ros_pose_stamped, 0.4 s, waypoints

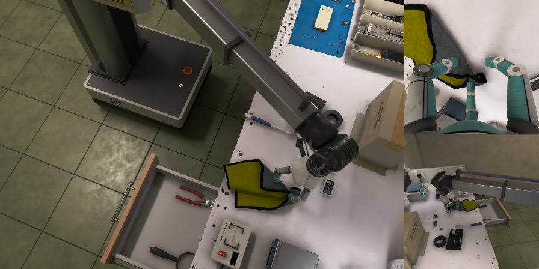R 797 -528 284, -19 -16 -97, 98 -1 -19, 55, tips 0 -37 147, 32 18 147, -29 15 145. Camera 636 -836 1242, -14 35 -93, 93 36 0
pose: {position: {x: 0.7966, y: -0.5282, z: 0.2838}, orientation: {x: -0.699, y: -0.704, z: 0.126, w: 0.010}}
gripper: {position: 0.0552}
thumb: {thumb_x: 0.0000, thumb_y: -0.0373, thumb_z: 0.1468}
index: {index_x: 0.0318, index_y: 0.0184, index_z: 0.1468}
middle: {middle_x: -0.0293, middle_y: 0.0146, middle_z: 0.1453}

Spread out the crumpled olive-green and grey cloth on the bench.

pose: {position: {x: 0.7948, y: -0.5293, z: 0.2860}, orientation: {x: -0.697, y: -0.702, z: 0.147, w: 0.014}}
gripper: {position: 0.0782}
thumb: {thumb_x: 0.0000, thumb_y: -0.0413, thumb_z: 0.1468}
index: {index_x: 0.0378, index_y: 0.0214, index_z: 0.1468}
middle: {middle_x: -0.0463, middle_y: 0.0296, middle_z: 0.1453}
